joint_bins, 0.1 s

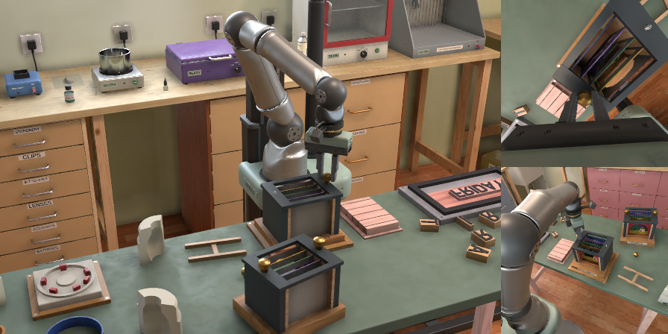R joints 83 26 92 113 -28 70 -116, 435 -60 173, 0 0 -100, -69 -72 0, 24. Torso joints 444. Base. Camera 1774 -791 934, -84 33 -44, 37 93 -1

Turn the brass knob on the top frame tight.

128 118 121 128 138 124 154 39 128 128 128 128
